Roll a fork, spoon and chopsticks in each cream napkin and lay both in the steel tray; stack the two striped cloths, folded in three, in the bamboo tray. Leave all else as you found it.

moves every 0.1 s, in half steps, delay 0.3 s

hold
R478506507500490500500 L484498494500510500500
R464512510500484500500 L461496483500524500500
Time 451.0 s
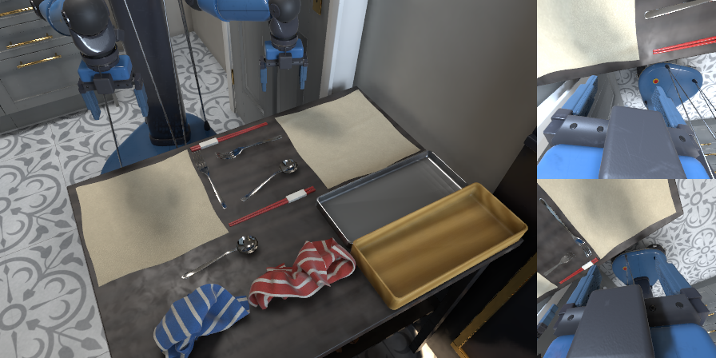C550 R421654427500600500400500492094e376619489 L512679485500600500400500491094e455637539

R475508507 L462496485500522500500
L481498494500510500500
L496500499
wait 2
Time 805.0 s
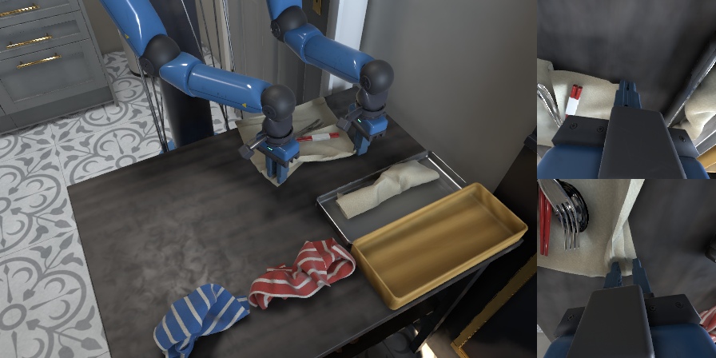C550 R507700420500600499573499432022e439640463 L562699442500600500546500411002e516645508

R500502500
R500502500500500500497
hold
R500502500
hold
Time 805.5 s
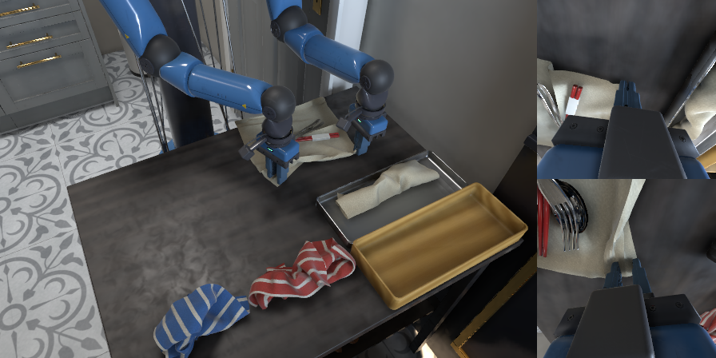C550 R507701421500600499573499432022e439640463 L562699442500600500546500411002e516645508

R498504499
R498504499500500500497
hold
R499504502
R499504502502500501497
hold
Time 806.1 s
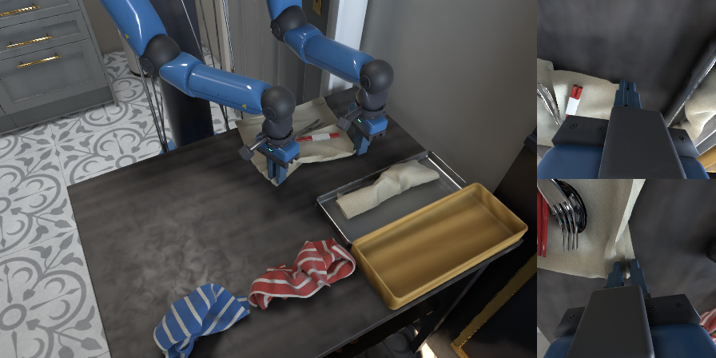C550 R507701420500600499573499432016e439639463 L562699442500600500546500411002e516645508

R500504500500500500500
hold
R497504501500500500497
hold
hold
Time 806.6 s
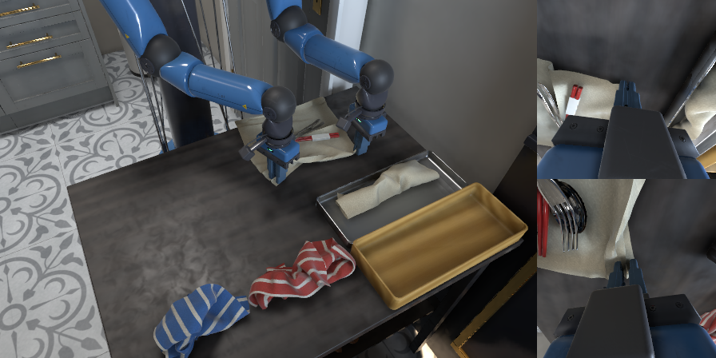C550 R507701421500600500573500432013e439639463 L562699442500600500546500411002e516645508

hold
R500504500500500500497
hold
R500504500500500500504
hold
R497504501500500500497
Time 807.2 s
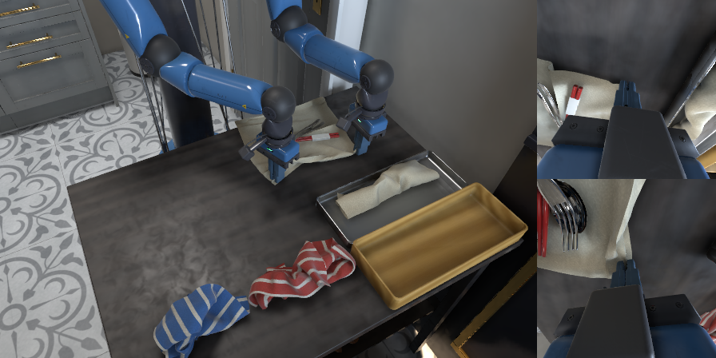C550 R507701421500600499573499432006e439639463 L562699442500600500546500411002e516645508

hold
R500504500
R500504500500500500497
R500504500500500500505
hold
R500502500502500501497
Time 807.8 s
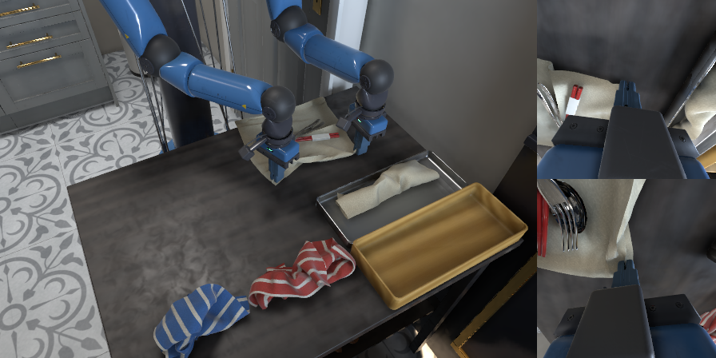C550 R507701421500600499573499432002e439639463 L562699442500600500546500411002e516645508

hold
R497504501500500500500
R497504501
hold
hold
R501498494502508501507
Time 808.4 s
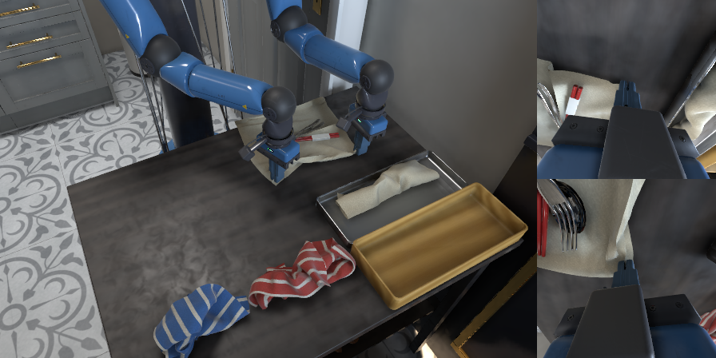C550 R507701420500600500573500432002e439639463 L562699442500600500546500411002e516645508

R505496487503514499500
R507494481504516497500 L500500496
R509494478502514496500 L501500494502502501500
R509498478503512495500 L503500490
R509498478504512493500 L506500488500500500500
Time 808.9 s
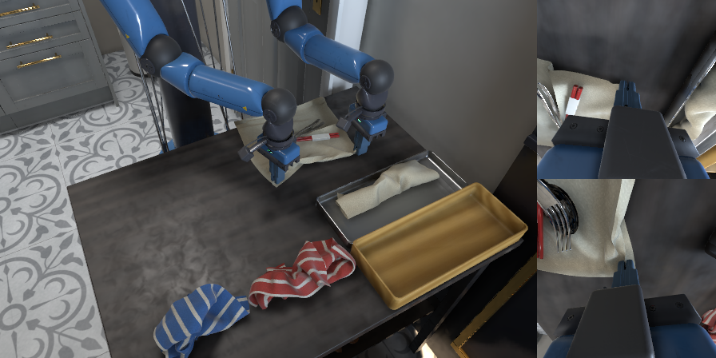C550 R508700419501600501568500427002e440639461 L562699442500600500546500411002e516645508

R509498478505512494500 L509500482
R511498479505512494500 L511498479
R511500479504512493500 L508500479
R509498478504512493500 L508500479
R509500478504512493500 L510500480
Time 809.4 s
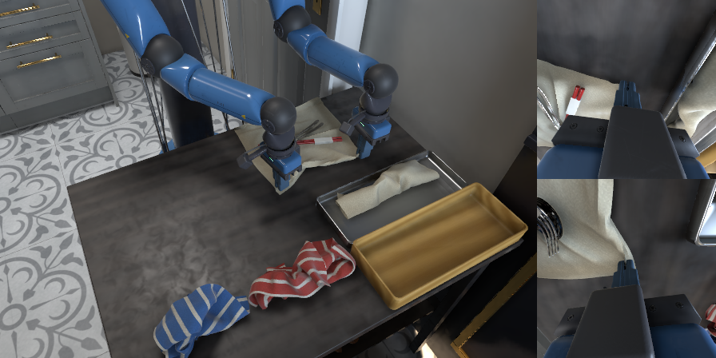C550 R510700413506600505559500419002e442636457 L564699438500600500545501411002e518643504

R509498478503512495500 L510500480
R510498480503512495500 L509500482
R508500484505510496500 L508498484
R505500487502506496500 L505498489
R504498493501504498500 L503500495
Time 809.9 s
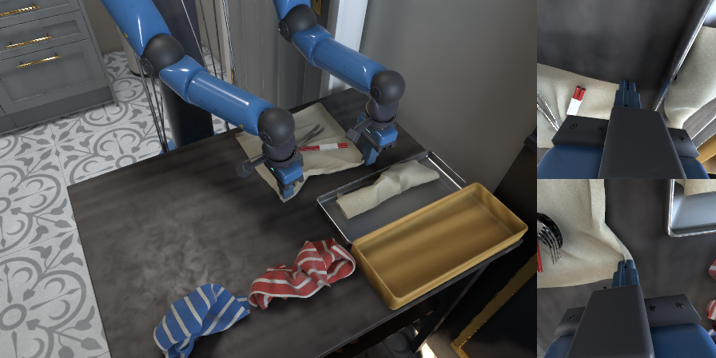C550 R513700406513599507549500413002e444633452 L567700433500600501545501411002e522640499

hold
hold
hold
hold
R500500500500500500514 L498502499500500500514
R501500498499500497500
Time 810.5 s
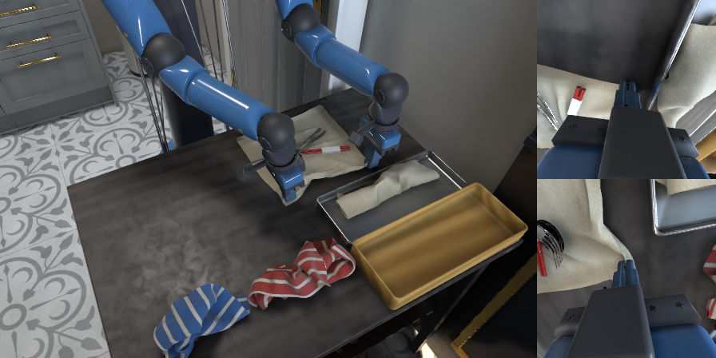C550 R514700404515599508545500411002e445632450 L568700431500600500545500411002e523639497

hold
hold
hold
L502500501
R501498494 L505500496
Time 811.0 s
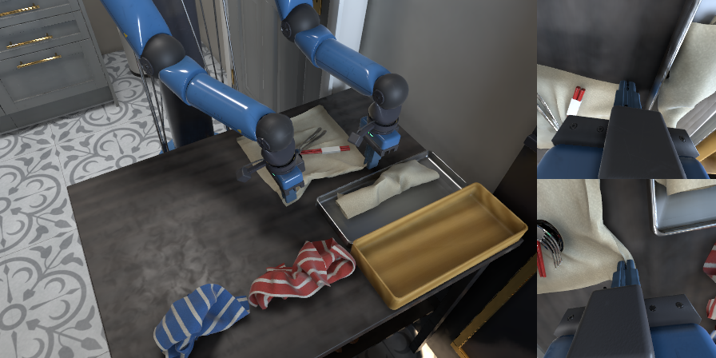C550 R514700404516598508545500411011e444632450 L568700431500600500545500411007e523639497

R502494487 L507496490
R497478492 L502480492
R491462500 L494466499
R492470503 L492474503
hold
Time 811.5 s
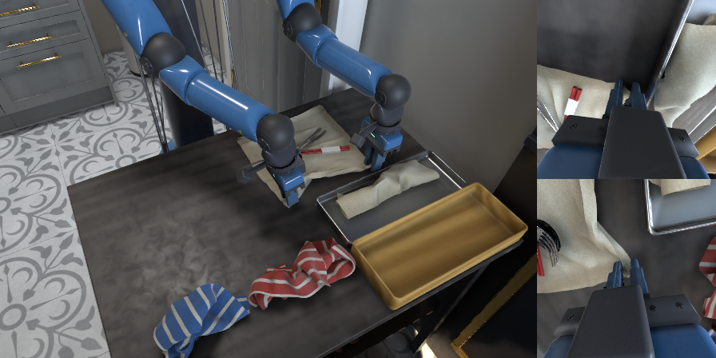C550 R515699402516598508545500411016e445631449 L569699429500600500545501411016e524638496

hold
hold
hold
hold
R469490520495506509503 L463488519500486500507
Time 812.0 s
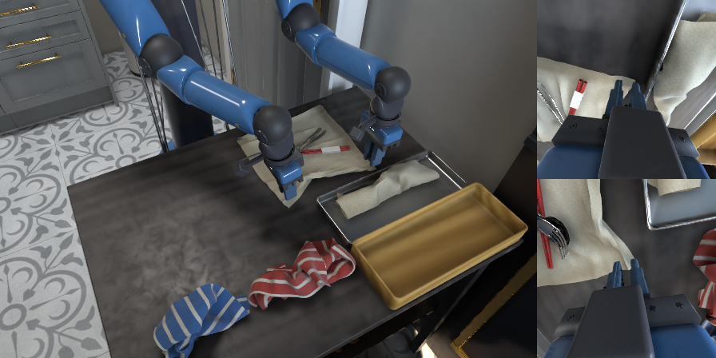C550 R513694403516598508545500411016e443632450 L568695430500600500545500411016e523638496

R438482542493512519504 L428480540500472500514
R428482553492514521500 L416480547498470499500
R432482550493514519500 L417480543498470499500
R440490548495514513500 L422488539500472500500
R449496543498514508500 L430498532502474501500
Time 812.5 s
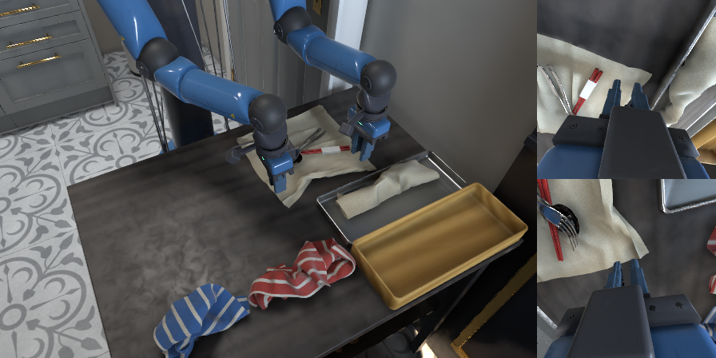C550 R507692407510599505541500409016e439637455 L560693433500600500554501416021e518642501

R451500543500514504500 L435502530502476501500
R456500543500514500500 L438502529499476502500
R461498541500514500500 L443502527499478502500
R467498535502512501500 L451502522502482501500
R477500522502508501500 L466502514502488501500
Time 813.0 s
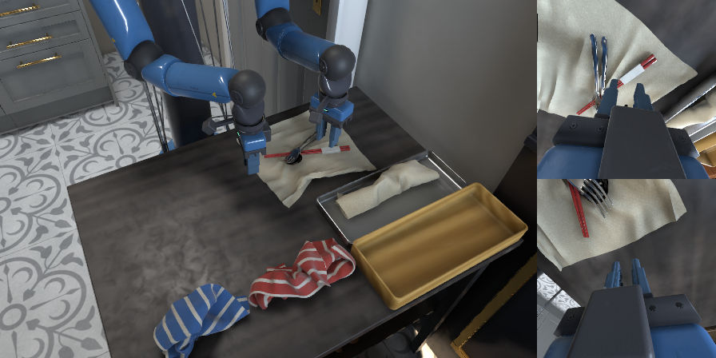C550 R490690420500600500527500404020e428645466 L538691444501600500575499434030e507648515

R487502512500504500500 L483502507500494500500
R495500504500502500500 L494502504
hold
hold
L495516497499500502497
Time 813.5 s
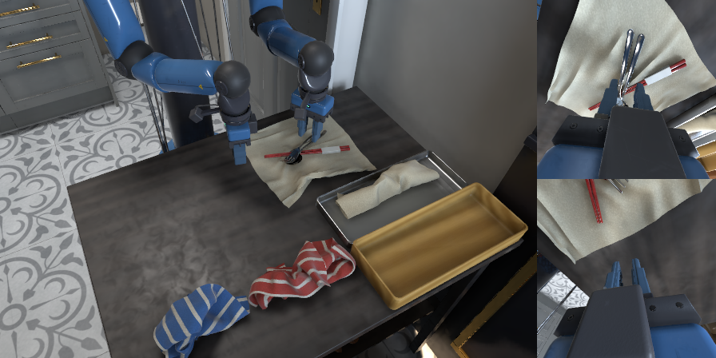C550 R484690427500600500519500402020e420648472 L529691449500600500583500444030e502650522

L489532495
L491532495
L495522497
L498514499
L500508500
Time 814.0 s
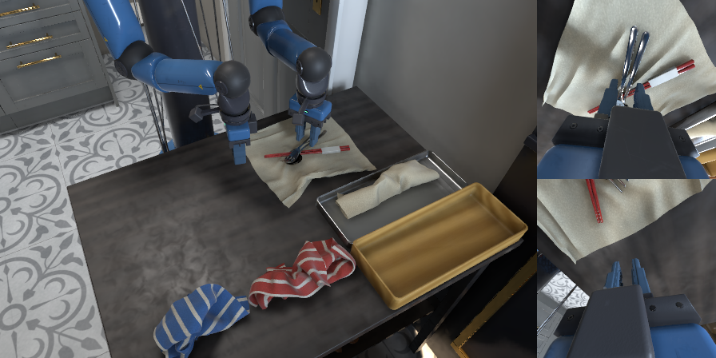C550 R484689427500600500519500402020e420648472 L527696448500600500583500444030e502650523

L500506500
hold
hold
hold
L499500502502500501493
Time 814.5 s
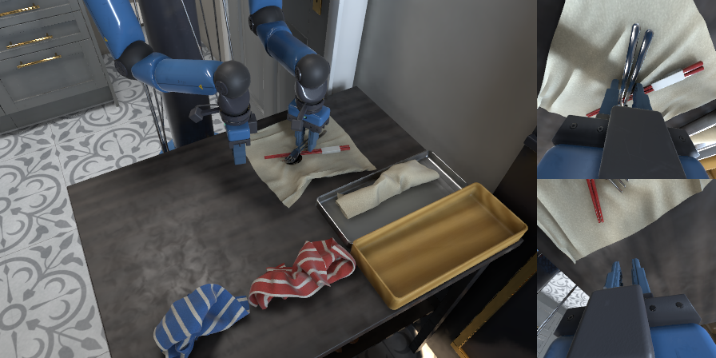C550 R484689427500600500519500402020e420648472 L527699448500600499583500444027e501650523

hold
L500500500500500500495
hold
hold
hold
L500500500500500500495
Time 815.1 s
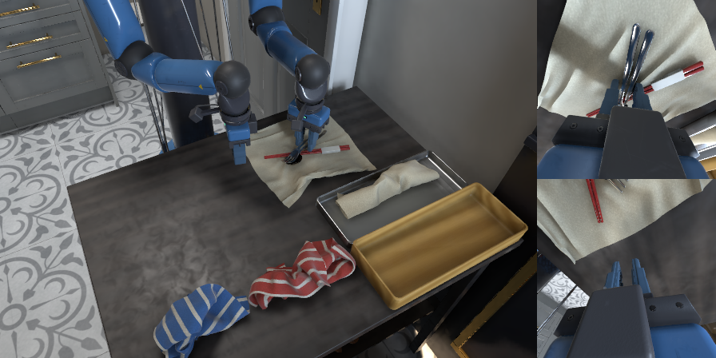C550 R484689427500600500519500402020e420648472 L527699448499600500583500444024e501650523

hold
hold
hold
L500500500500500500504
hold
L499500502500500500495
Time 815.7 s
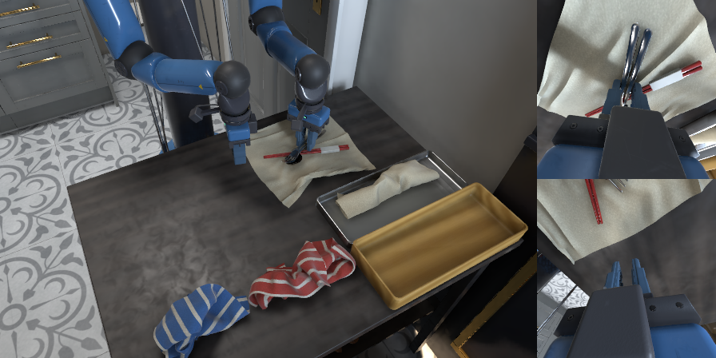C550 R484689427500600500519500402020e420648472 L527699448500600500583500444022e501650523

hold
hold
hold
hold
hold
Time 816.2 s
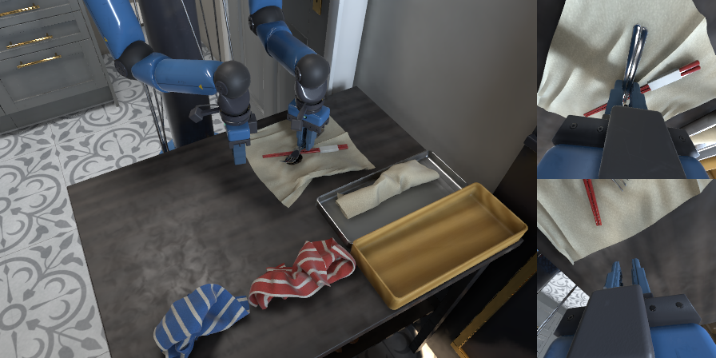C550 R484689427500600500519500402020e420648472 L527699448500600500583500444016e501650523

L500500500500500500497
hold
hold
hold
L500500500500500500497
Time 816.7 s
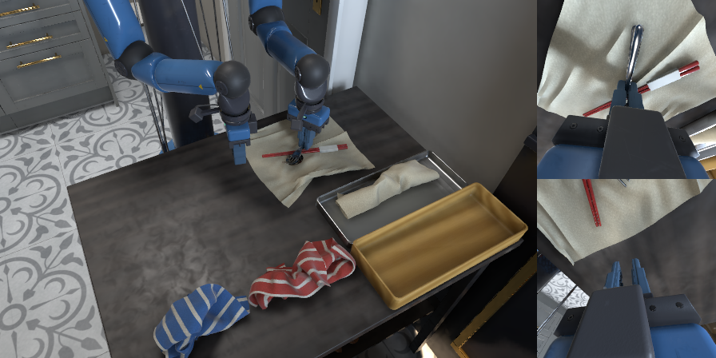C550 R484689427500600500519500402020e420648472 L527699448500600500583500444008e501650523

hold
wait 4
L500496500
L500492500
L498490499
L498490499
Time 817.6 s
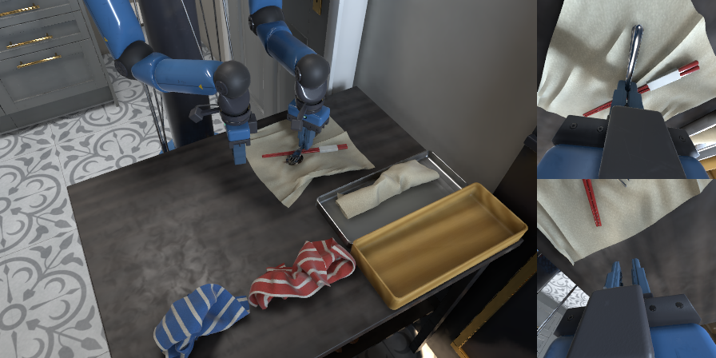C550 R484689427500600500519500402020e420648472 L527699448500600500583500444007e501650523

L500490500
L500490500
hold
hold
L500498500
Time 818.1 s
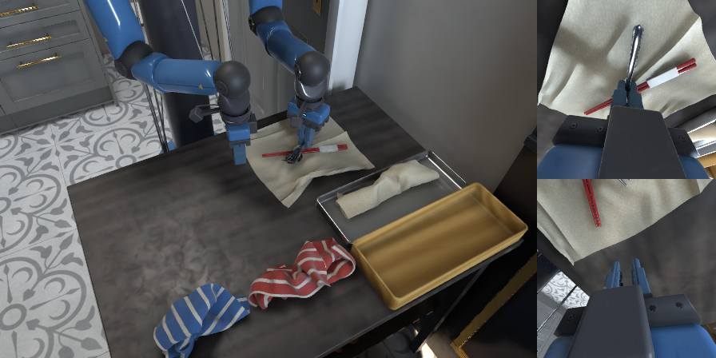C550 R484689427500600500519500402020e420648472 L527697448500600500583500444007e501650523

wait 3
R503502504500502500500 L513484496500510500500
R507504508 L529472492500520500500
R512504513500502500500 L540474491500524500500
R517506515500504500500 L544486493500526500500
R526508520 L547492495500526500500
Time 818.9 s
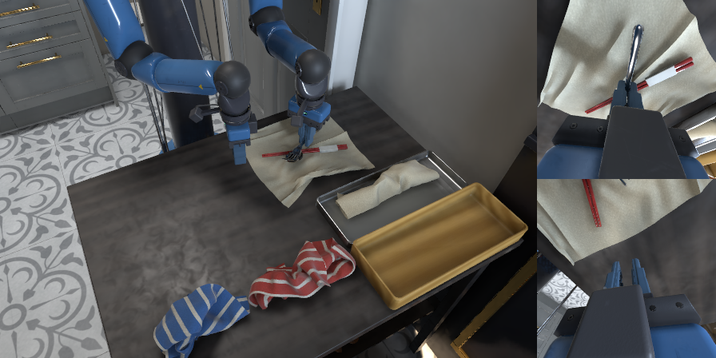C550 R484690427500600500519500402020e420648473 L527696448500600500582500443007e502650522

R537510524500502500500 L549496496500528500500
R544512529500504500500 L550496494500528500500
R545512530 L550496494500526500500
R544512529500502500500 L546496494500524500500
R538510526500502500500 L540498496501522498500
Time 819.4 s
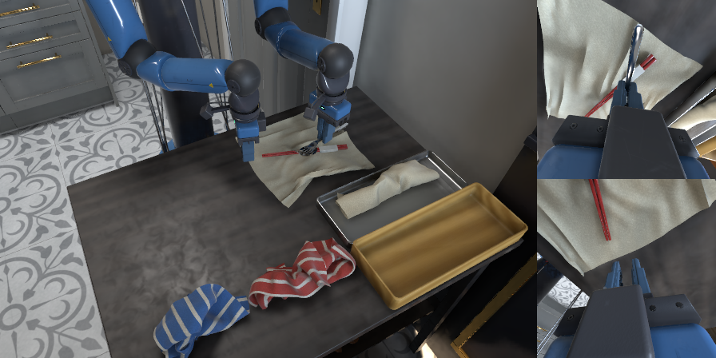C550 R490692432500600500516500401020e423647473 L540691446499600500564500423007e506649516

R527508518 L527498496499514497500
R513504509 L514498498498508499500
R504500505
hold
hold
